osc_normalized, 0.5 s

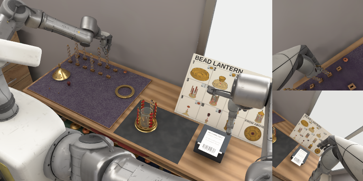R 474 -499 322, -1 0 -100, 100 0 -1, 104, tips 9 -10 133, 25 112 135, 6 113 135, -11 113 131. L 822 246 123, 0 0 -100, -100 1 0, 0, tips 17 -42 134, 18 -58 135, 7 -48 74, -11 -44 66. Base. Camera -176 -509 939, 65 37 -67, 50 -86 2

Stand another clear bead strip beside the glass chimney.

[0.000, 0.000, 0.000, 0.000, 0.000, 0.000, -1.00, 0.000, 0.000, 0.000, 0.000, 0.000, 0.000, 0.000, 0.000, 0.000, 0.000, 0.000, 0.000, 0.001, 0.001, 0.114, 0.000, 0.000, 0.000, 1.00, 0.000, 0.000, 0.000, 0.000, 0.000, 0.000, 0.000, -0.001, -0.031, 0.000, -0.007, -0.023, 0.000, 0.000, 0.000]
